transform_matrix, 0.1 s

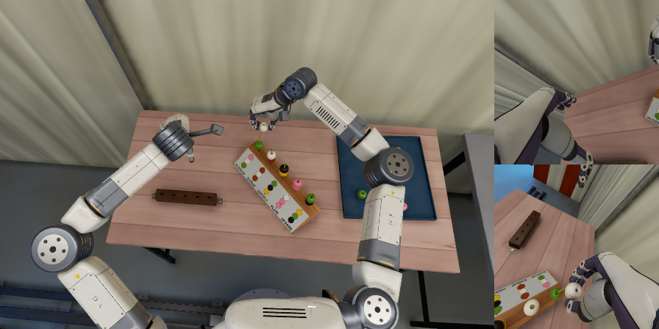R 652 -150 225, -15 -1 -99, 52 85 -9, 25, tips 14 25 124, 24 64 125, 6 65 126, -10 42 58, -22 41 53. L 616 92 306, 0 0 -100, -100 0 0, 96, tips 15 12 123, 21 -106 124, 4 -106 125, -13 -107 122, -28 -104 102. Base. Camera 128 25 1151, 40 -9 -91, -25 -97 -2
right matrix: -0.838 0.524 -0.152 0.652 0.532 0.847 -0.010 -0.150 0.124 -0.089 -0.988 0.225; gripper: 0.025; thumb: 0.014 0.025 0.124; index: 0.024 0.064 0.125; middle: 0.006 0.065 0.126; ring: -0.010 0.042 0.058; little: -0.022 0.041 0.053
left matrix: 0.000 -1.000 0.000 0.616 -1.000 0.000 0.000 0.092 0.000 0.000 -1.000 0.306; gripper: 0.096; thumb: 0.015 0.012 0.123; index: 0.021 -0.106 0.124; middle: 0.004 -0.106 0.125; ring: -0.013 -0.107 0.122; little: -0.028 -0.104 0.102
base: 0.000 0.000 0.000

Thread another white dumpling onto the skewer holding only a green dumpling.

right matrix: -0.865 0.478 -0.151 0.655 0.486 0.874 -0.019 -0.136 0.123 -0.090 -0.988 0.231; gripper: 0.010; thumb: 0.014 0.032 0.123; index: 0.023 0.062 0.125; middle: 0.006 0.061 0.124; ring: -0.011 0.042 0.059; little: -0.021 0.041 0.054
left matrix: 0.000 -1.000 0.000 0.615 -1.000 0.000 0.000 0.091 0.000 0.000 -1.000 0.306
